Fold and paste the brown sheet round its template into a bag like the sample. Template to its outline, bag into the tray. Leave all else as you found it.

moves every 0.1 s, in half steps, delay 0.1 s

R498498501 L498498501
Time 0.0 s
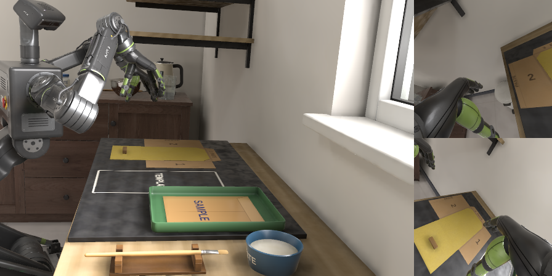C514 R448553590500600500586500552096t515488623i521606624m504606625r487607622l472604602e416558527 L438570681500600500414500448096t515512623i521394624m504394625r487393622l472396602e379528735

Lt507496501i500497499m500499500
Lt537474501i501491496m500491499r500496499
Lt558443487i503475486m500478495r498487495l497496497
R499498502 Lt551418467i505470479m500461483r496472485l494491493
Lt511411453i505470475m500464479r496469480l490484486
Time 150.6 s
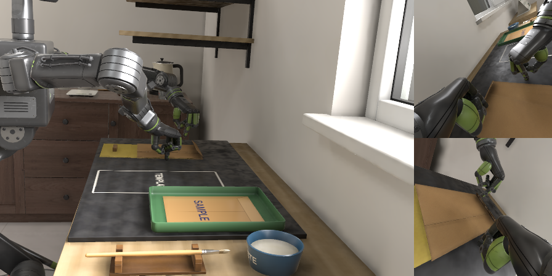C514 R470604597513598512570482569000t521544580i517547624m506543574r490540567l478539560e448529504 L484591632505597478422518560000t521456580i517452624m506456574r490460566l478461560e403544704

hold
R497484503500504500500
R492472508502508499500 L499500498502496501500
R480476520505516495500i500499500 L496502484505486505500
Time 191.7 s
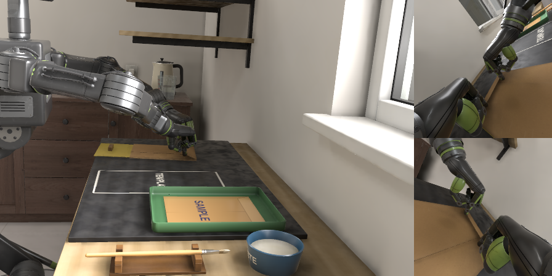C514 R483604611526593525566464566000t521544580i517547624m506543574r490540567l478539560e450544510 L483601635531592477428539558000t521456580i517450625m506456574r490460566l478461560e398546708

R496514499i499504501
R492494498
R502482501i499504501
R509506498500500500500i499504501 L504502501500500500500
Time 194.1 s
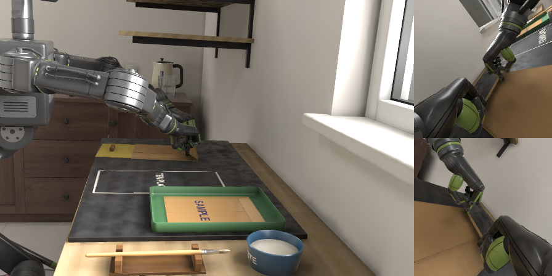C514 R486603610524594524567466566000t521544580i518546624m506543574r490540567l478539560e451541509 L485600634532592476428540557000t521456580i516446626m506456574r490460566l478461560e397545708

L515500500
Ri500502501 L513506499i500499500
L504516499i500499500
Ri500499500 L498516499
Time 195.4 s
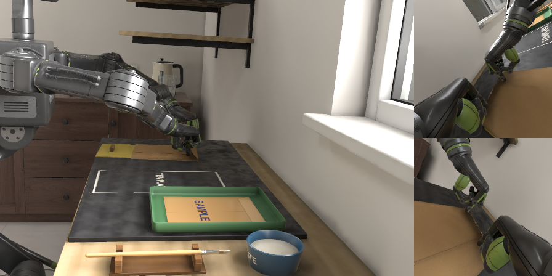C514 R486603611525594524567465566000t521544580i517547624m506543574r490540567l478539560e451542509 L487597634526594479426534558000t521456580i518455624m506456574r490460566l478461560e401541706

L521512497e516498486
L501520498e503508497
Ri499502501 L485522500e495506505
L482518499
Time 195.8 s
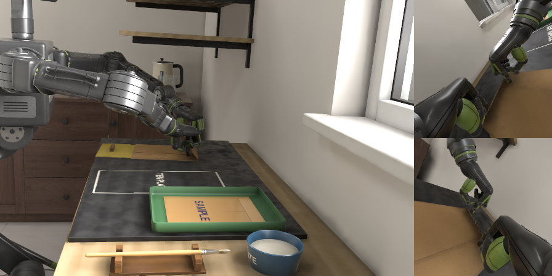C514 R487603611525594525566465566000t521544580i518547624m506543574r490540567l478539560e450542509 L492599633526594479426534558000t521456580i518455623m506456574r490460566l478461560e404540703

R497518497i499503501 L486520498
L488526499i499500500
L490526497i500499500
L492524498501502504500i500499500
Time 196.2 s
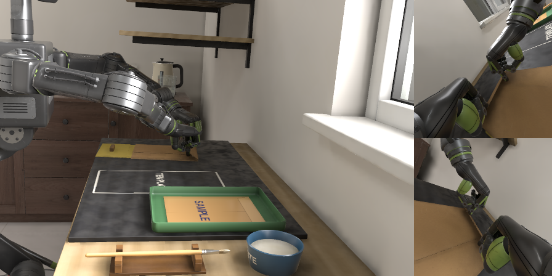C514 R486603610525593525566464566000t521544580i517548625m506543574r490540567l478539560e450543509 L490600634528594479426535558000t521456580i517452624m506456574r490460566l478461560e403541704

Li500499500
Li500501500
hold
R500510500 Li500499500
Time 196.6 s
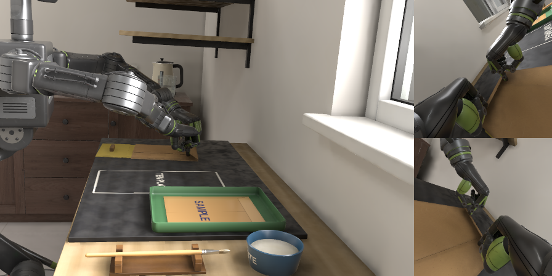C514 R486603610525593525566464566000t521544580i517548625m506543574r490540567l478539560e450543509 L490600634528593478427536558000t521456580i517451625m506456574r490460566l478461560e403541704

R498494499 Li500501500
R501476498
R508466500
R512472501 L492524498i500501500
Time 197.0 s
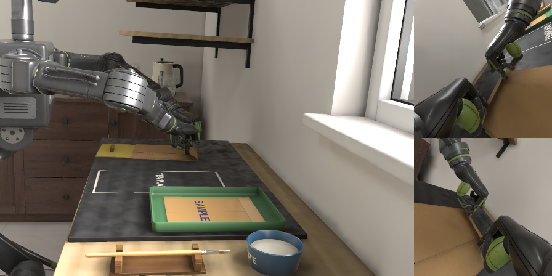C514 R486602610524594524567466566000t521544580i517548624m506543574r490540567l478539560e450541509 L490600634528593478427536558000t521456580i517451625m506456574r490460566l478461560e403541704

R508490502 L492530498
R502506501 L490534497i500503499
R500514500e501508504 L490536497
R500512500i499504501 L490534497
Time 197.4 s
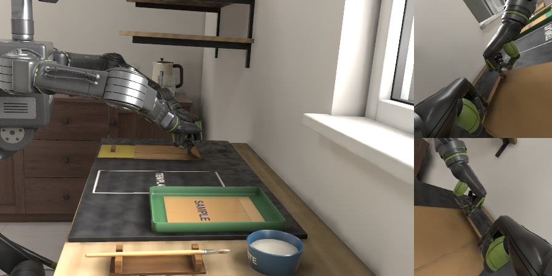C514 R488601610524594524567466566000t521544580i517546624m506543574r490540567l478539560e451540509 L490600634528593478427536558000t521456580i517450625m506456574r490460566l478461560e403541704

L492534500i501504499
Ri499504501 L492536498
Ri499505501 Li501505498
hold
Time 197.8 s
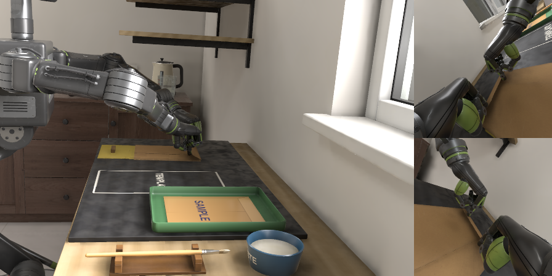C514 R488603610524594524567466566000t521544580i517547624m506543574r490540567l478539560e451541509 L490601633529593478427537558000t521456580i517450625m506456574r490460566l478461560e403541704

hold
Ri499505502
Li501508497
R495494497
R487486495i499503501
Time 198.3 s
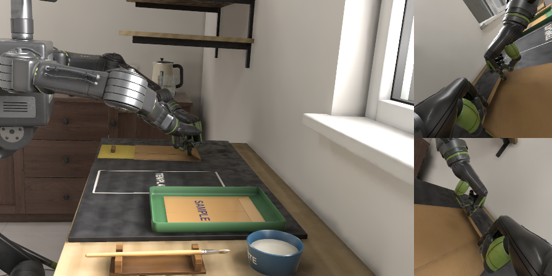C514 R487603610524594524567466566000t521544580i517548625m506543574r490540567l478539560e451541509 L490601633529593477427537558000t521456580i517450625m506456574r490460566l478461560e403541704

R490474497i500502501 Li502509497
R500466500i500499500 Li502509497
R514476502i501497499 Li501507497
R526490503i500497499 L490534499
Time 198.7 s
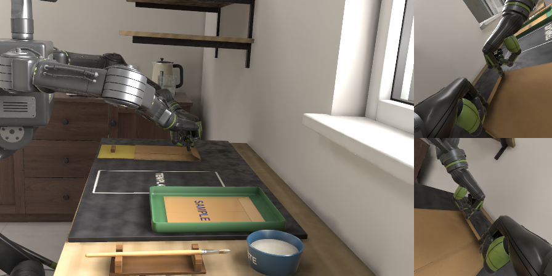C514 R486598610524594524567466566000t521544580i517551626m506543574r490540567l478539560e450538508 L490601633529593477427537558000t521456580i517451625m506456574r490460566l478461560e403541704

R520498503
R508498502i500499500 Li501504499
R500504500 Li501504499
R500510500
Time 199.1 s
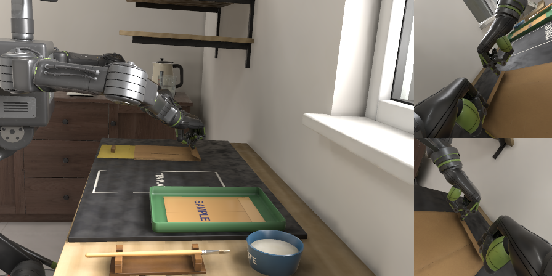C514 R490597610524594524567466566000t521544580i517548625m506543574r490540567l478539560e451537509 L490601633529593478427536558000t521456580i517453624m506456574r490460566l478461560e404541704

R500516500 Li501506498
R500518500
R500518500e501510504
R500514500e501508504 Li501507497
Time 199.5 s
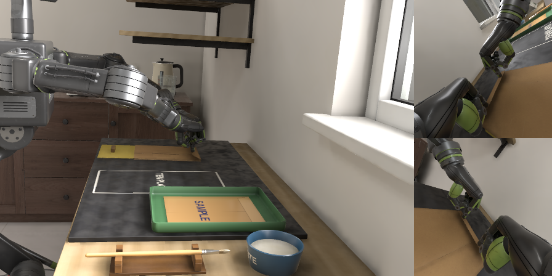C514 R490600610524594524567466566000t521544580i517548624m506543574r490540567l478539560e451540509 L490601633529593478427536558000t521456580i517451625m506456574r490460566l478461560e403541704

R499514498e500506500
Li501508497
Li501507497
Li501507498
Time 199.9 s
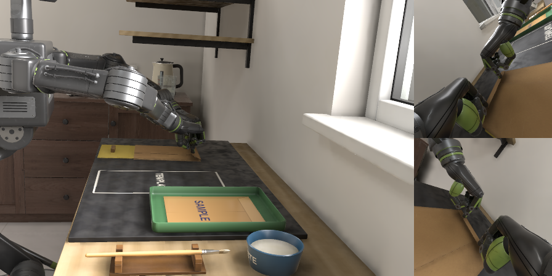C514 R490601610525594525566465566000t521544580i517548624m506543574r490540567l478539560e451540509 L490601633529593478427537558000t521456580i517450625m506456574r490460566l478461560e403541704

Li501509497
R498514499i500501500
R498518499 Li502510496
R499522498 L494522500
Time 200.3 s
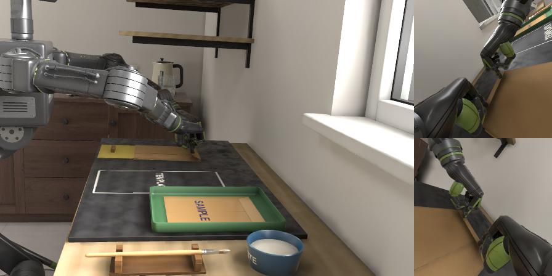C514 R490601610525594525566465566000t521544580i517547624m506543574r490540567l478539560e451540509 L490601633529593478427536558000t521456580i517451625m506456574r490460566l478461560e403541704

R499526498i499503501 L494508500i501508497
R497528497 L496496499i501507498
R497532497 L496486499
R497534497 L492484498i501506497
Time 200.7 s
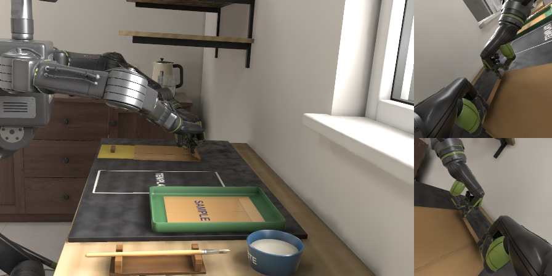C514 R490601610525593525566464566000t521544580i517547624m506543574r490540567l478539560e451541509 L490600633527594479426534558000t521456580i518455624m506456574r490460566l478461560e404540704

L488490499i500503499
L492496500i500498501
Li499496502
L502506501i499496501
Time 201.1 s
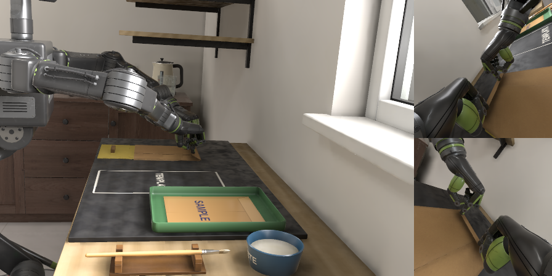C514 R490601610526593526566464566000t521544580i517548624m506543574r490540567l478539560e451541509 L488598633526594479426534558000t521456580i518456623m506456574r490460566l478461560e403540705

L500514500i499497501
L500518500
L500520500
L500528500
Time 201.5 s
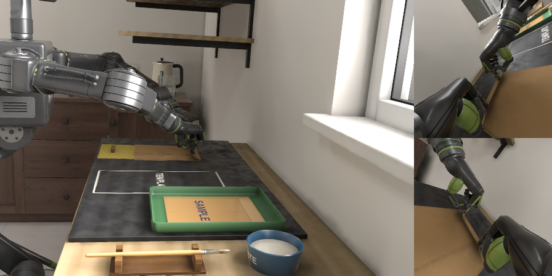C514 R490601610526593526566464566000t521544580i517548625m506543574r490540567l478539560e451541509 L488599633527594479427535558000t521456580i518455624m506456574r490460566l478461560e403541705

L499534502
L499536502i499497501
hold
Li499496501
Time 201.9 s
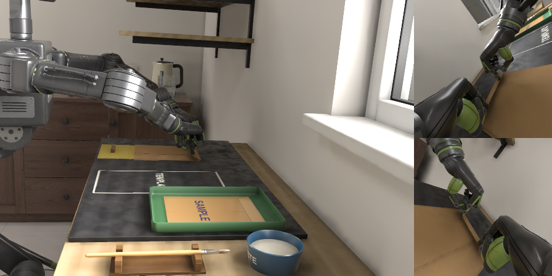C514 R490602610526593525566464566000t521544580i517549625m506543574r490540567l478539560e451542509 L487600633528593478427536558000t521456580i518455624m506456574r490460566l478461560e402542705

Ri500501500 Li499495502
Li499496501
R500532500 L502536501i499495502
R499536498i499503501 L502538501
R497538497497500503500 L502542501i499492503
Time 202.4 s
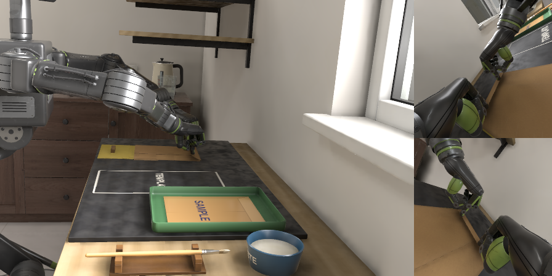C514 R490602610526593525566464566000t521544580i517547624m506543574r490540567l478539560e451542510 L488600633528593478427536558000t521456580i518456623m506456574r490460566l478461560e403542705

R497542497 L504546501i499494502
R498546499i500501500 L503550503i499492502
R500550500 L501552502
R500550500i500499499 L501554502i498489504
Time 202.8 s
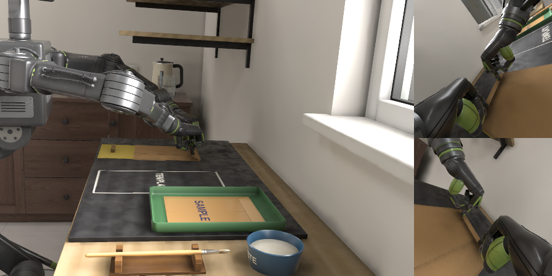C514 R490602610527593526566463565000t521544580i517550625m506543574r490540567l478539560e450543509 L488600632529593477427537558000t521456580i518457623m506456574r490460566l478461560e403542704

Li498487504
L501552504i498486505
Ri500498500 Li498487505
Ri500497500 Li497485505
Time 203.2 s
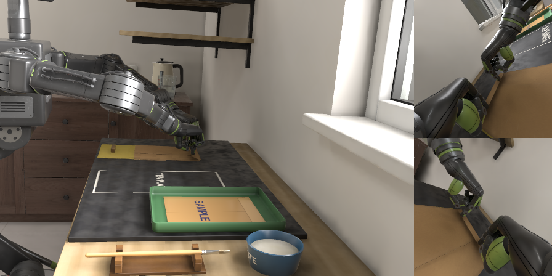C514 R490602610527592526566462565000t521544580i517550625m506543574r490540567l478539560e450544509 L488601632529593477427537558000t521456580i518456623m506456574r490460566l478461560e403542704

Li498488504
R498538499 Li498487504
R498526499i501497499 Li498486504
R499512502
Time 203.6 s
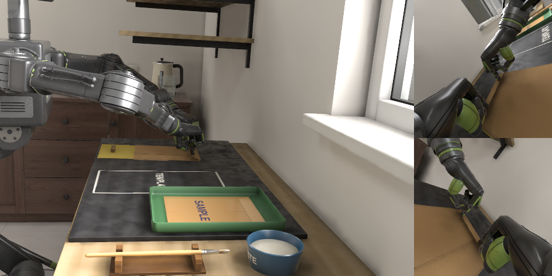C514 R489602610527593526566463565000t521544580i517550625m506543574r490540567l478539560e450543509 L488601632529593477427537558000t521456580i518457623m506456574r490460566l478461560e403542704

R499500504e503482505 Li497484504
R495490503e502476501
R493486502i500496499 Li497484504
R496490499 Li497485504
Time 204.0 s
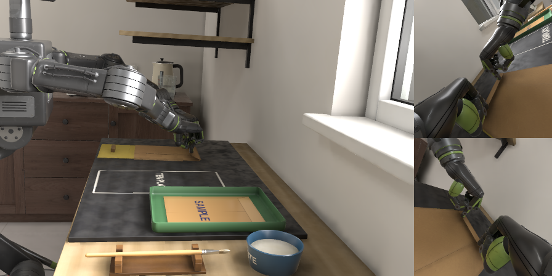C514 R488600611525594524566465566000t521544580i518547624m506543574r490540567l478539560e451540510 L488600633529593477427537558000t521456580i518456623m506456574r490460566l478461560e403542705

Ri499500500 Li497485504
R507512498i500501500 Li497484504
R504524499 Li497483504
R504530501
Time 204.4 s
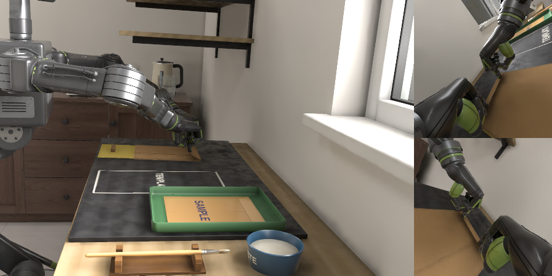C514 R488600610525594524567466566000t521544580i517546624m506543574r490540567l478539560e451539509 L488600633529593477427537558000t521456580i518456623m506456574r490460566l478461560e403542705

R502532499 Li497482505
R501540498i499505502 Li497481505
R500550500i499505502
R500552500i500503501 Li496479505
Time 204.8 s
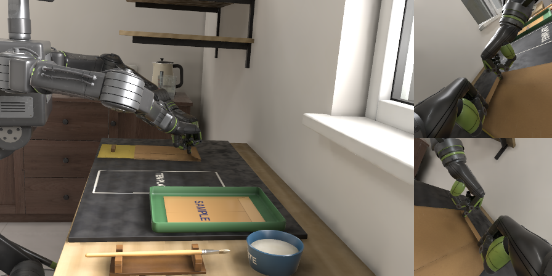C514 R487601610527593525566463566000t521544580i518546624m506543574r490540567l478539560e450542509 L487601633529593477427537558000t521456580i518455624m506456574r490460566l478461560e403542705

hold
Ri499504501 Li496479505
Ri500502501
Ri500502501 Li496478505
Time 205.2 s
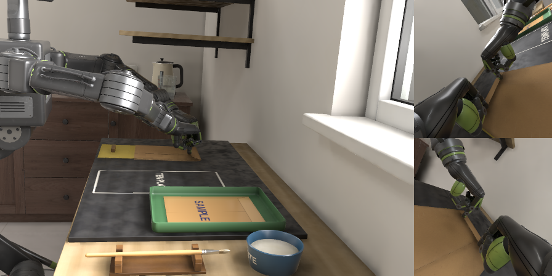C514 R488602610528593526566462565000t521544580i518546624m506543574r490540567l478539560e450543509 L487601633529593477427537558000t521456580i518454624m506456574r490460566l478461560e403542704

R500552500 L506552502i496478505
R502554501i499505502 L504554501i496477505
R502554501 L504556501
R502556501 L504558501
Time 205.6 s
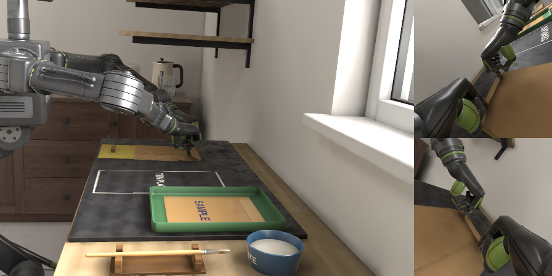C514 R488602610528593526566462565000t521544580i518545624m506543574r490540567l478539560e450543509 L487601633529593477427537558000t521456580i517453624m506456574r490460566l478461560e403543704

L504558499i496477504
L504558499
Li497478504
Ri499506502 Li497480503
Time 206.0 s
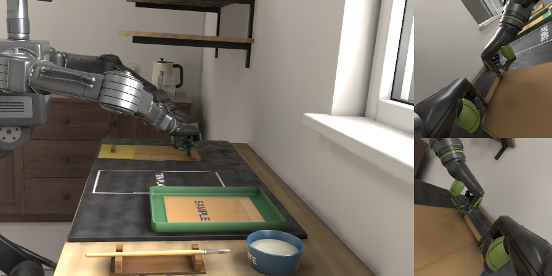C514 R488602610528593525566462565000t521544580i518545624m506543574r490540567l478539560e450544509 L487601633530593477427537558000t521456580i517453624m506456574r490460566l478461560e403543705

hold
Ri499507502
Ri499508502
Li497479504
Ri499507502
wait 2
Ri499508502
hold
Ri499509503
Li497478504
Ri498510503
Ri498512503
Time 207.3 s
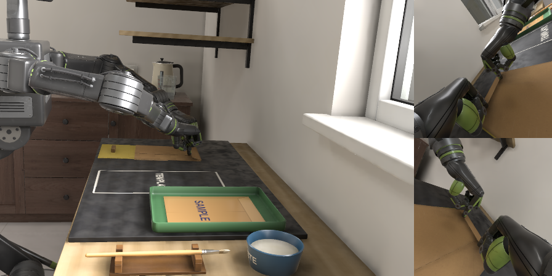C514 R488602610528593525566462565000t521544580i518545624m506543574r490540567l478539560e450544509 L487602633530593477427537558000t521456580i517453624m506456574r490460566l478461560e403543705

Ri498513503
hold
Ri498512503
R502554501 L504556499
R502554499 L502558501i496478504
R501554498 L501558502i497478504
R501556496i498512503 L501560502
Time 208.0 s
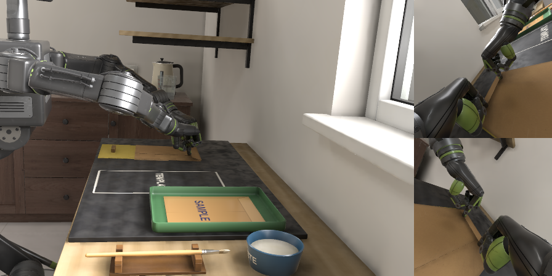C514 R487602610528593526566462565000t521544580i517547624m506543574r490540567l478539560e450544509 L487602633530593477427538558000t521456580i517451625m506456574r490460566l478461560e402544705

Ri498512503 L501560502
Ri498512503 Li497482503
hold
Li498485503
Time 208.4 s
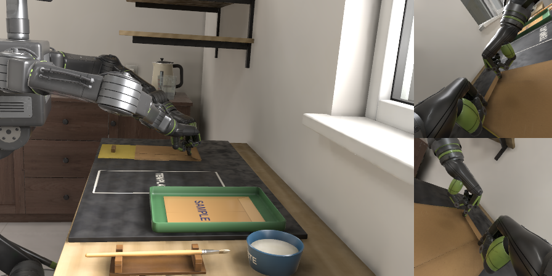C514 R487602610528592526565462565000t521544580i517549625m506543574r490540567l478539560e450544509 L486602634530592477428538557000t521456580i516447626m506456574r490460566l478461560e402544705

Ri498512502
L506558500
Li498488502
Ri499511502
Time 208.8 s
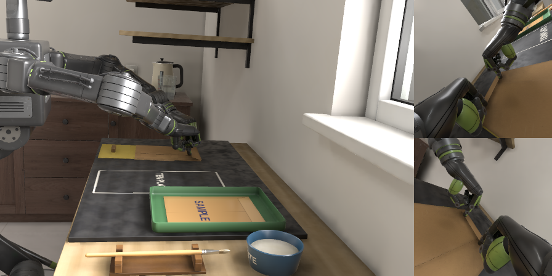C514 R487603610528592526565462565000t521544580i517550625m506543574r490540567l478539560e450544508 L486602634530592477428538557000t521456580i516448626m506456574r490460566l478461560e402544705

Li498489502
hold
Ri498512502 Li498490503
hold
Li498491502
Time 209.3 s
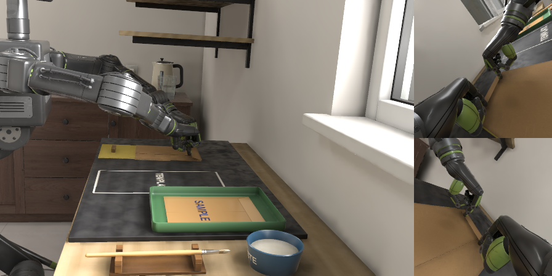C514 R487603610528592526565462565000t521544580i517550625m506543574r490540567l478539560e450544508 L487602633530592477428538557000t521456580i517448625m506456574r490460566l478461560e402544705

R504550499 L504554501i499491502
R506542500i498513502 L504548501i499492501
R506536502 L504542501i499494502
R506532502 L501536502i499495501
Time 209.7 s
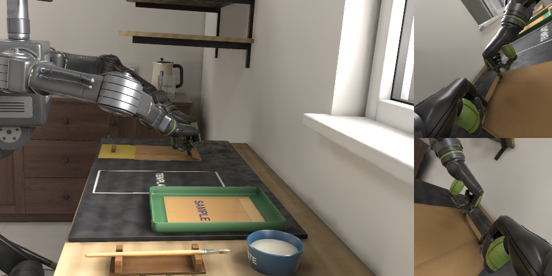C514 R487602610528593526565462565000t521544580i517550625m506543574r490540567l478539560e450544508 L487602633530592477428538557000t521456580i517448625m506456574r490460566l478461560e402544705

R506526502 L501532502i499497501
R506522500e502492507 L503526503i500499501e502498499
R506516500e502492507 L501522502i500501500e502496499
R506512500 L501518502i500502500e505498495
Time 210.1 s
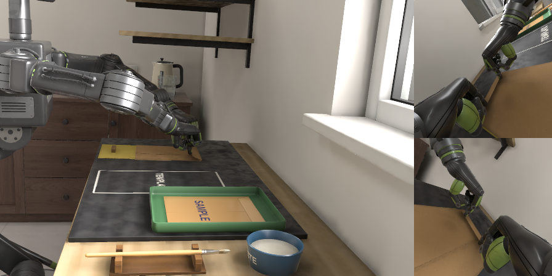C514 R487602610526593525566464566000t521544580i517550625m506543574r490540567l478539560e450542509 L487601633529593477427537558000t521456580i517448624m506456574r490460566l478461560e402542705

R506512500i498513502 L501516502i501503499
R506512502 Li501505499
Li501505498
Li501506498
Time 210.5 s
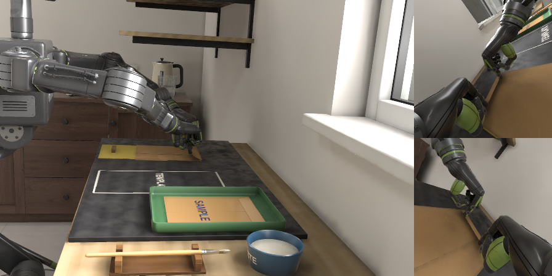C514 R488601610525594525566465566000t521544580i517550625m506543574r490540567l478539560e450540509 L488600633528594478427535558000t521456580i517450625m506456574r490460566l478461560e402541705

Li501507497
R502496501
R498476499 Li501504498
R475464500498492501500i499507501 Li501504498
R442464499495482505500i501493498 Li502509496
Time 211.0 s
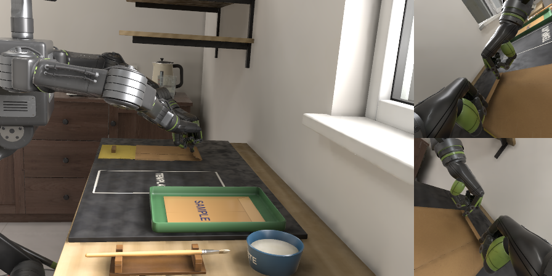C514 R488600609525594524567466566000t521544580i516556627m506543574r490540567l478539560e450539508 L488600633528593478427536558000t521456580i517452624m506456574r490460566l478461560e402541705

R418474499490476506500i501491498 L493524504i500505498
R407486500490474506500i501493498e494462490 L495528505i502511496
R401494505490474506500e498468501 L495530505i502512495
R402500512490474506500e503476513 L494532507i502513495
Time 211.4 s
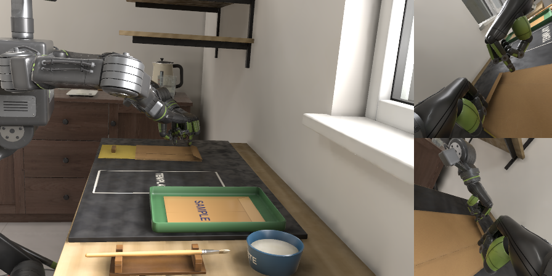C514 R472594609518596522556472578000t521544580i517549625m506543574r490540567l478539560e449531506 L488600633528593477427536558000t521456580i518452624m506456574r490460566l478461560e402541705

R401504515490476506500e508484519 L491536504
R401504515492478506500e509488527 L491538502i499511495
R400506517492478506500 L492540506
R404506518492478506500 L494542507i501511494
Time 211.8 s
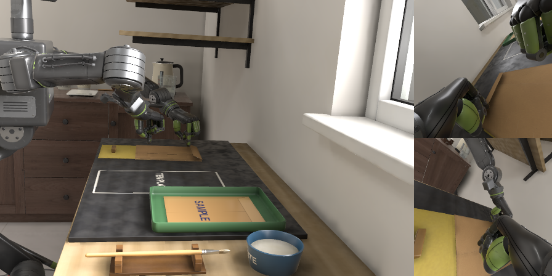C514 R450594611511598518542479588000t521544580i517548625m506543574r490540567l478539560e450527509 L488600633529593477427537558000t521456580i519456623m506456574r490460566l478461560e402541705

R411514516492480506500 Li501510495
R424520513493482504500 Li501509495
R450530508 Li501507496
R479536503499496502500e504534516
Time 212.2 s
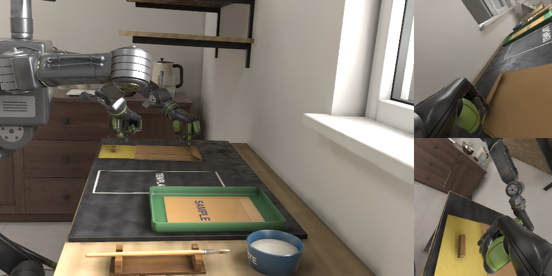C514 R430597614505599514529486595000t521544580i517548625m506543574r490540567l478539560e453529518 L489600633529593477427537558000t521456580i519457623m506456574r490460566l478461560e403541705

R494528500e503518505 Li500507497
Re502504501
R500492500 L499500502502500501500i498499501
Ri500501500 Li498497501
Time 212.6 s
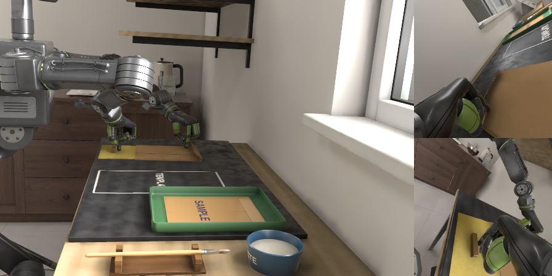C514 R427603614504599514527486595000t521544580i517548624m506543574r490540567l478539560e454534520 L488602633528593477427536558000t521456580i519463620m506456574r490460566l478461560e402542705

Ri500499500 Li498496501
Li498495502
Li498494502
Ri500499500 L493496496
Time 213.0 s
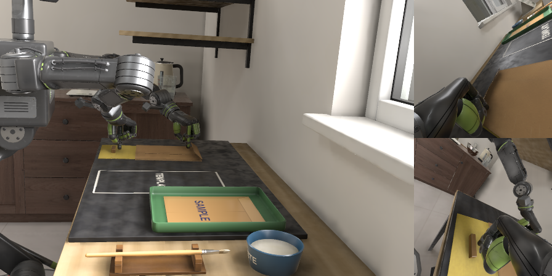C514 R428602614504599513527486595000t521544580i517548625m506543574r490540567l478539560e454532520 L488602634527594478427535558000t521457581i518457623m506456574r490460566l478461560e402542705

L480490489i498497501
Ri500501500 L470484472502500501500i499497501
L475486438i499498501
L482496417
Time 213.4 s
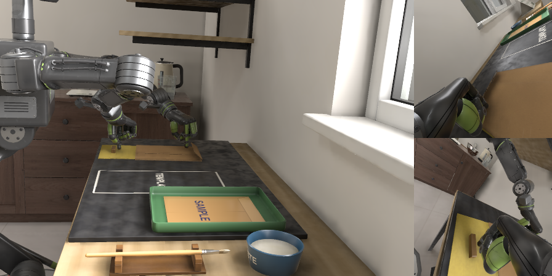C514 R428602614504599513527486595000t521544580i517546624m506543574r490540567l478539560e454532520 L485601631527594479426535558000t521456580i517452624m506456574r490460566l478461560e401544706

Ri500502501 L492508430
Ri500502501 L495516457
L497518481i500501500
L497520495i500501500
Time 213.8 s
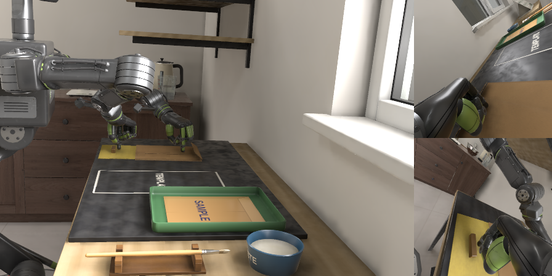C514 R428602614504599514528486595000t521544580i518547624m506543574r490540567l478539560e454532520 L483602618527594479426534558000t521456580i517452625m506456574r490460566l478461560e405552701

L496528499499500502500
L496532499
hold
Li500499500
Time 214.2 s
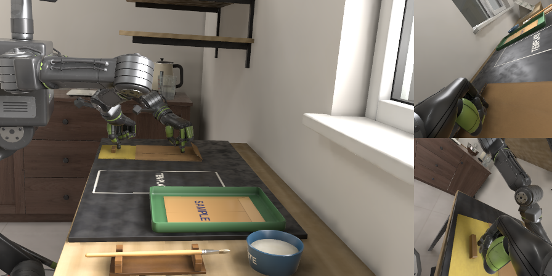C514 R427602614504599513527486595000t521544580i518548625m506543574r490540567l478539560e454532520 L483602617529593478427537557000t521456580i517453624m506456574r490460566l478461560e405554701

hold
hold
Li500498501
R499500496 Li499497501
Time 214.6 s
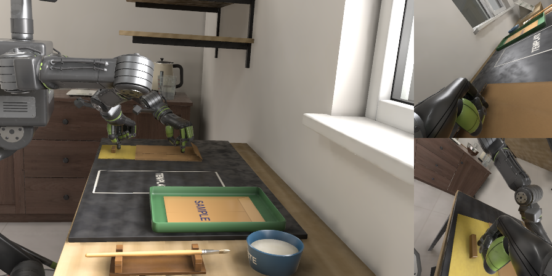C514 R427602614504599513527486595000t521544580i518548625m506543574r490540567l478539560e454533520 L483602617529593477427537557000t521456580i517452624m506456574r490460566l478461560e405554701

R497500495 Li500498501
R495500495 Li500499500
R495500495 L497532497
R495500495
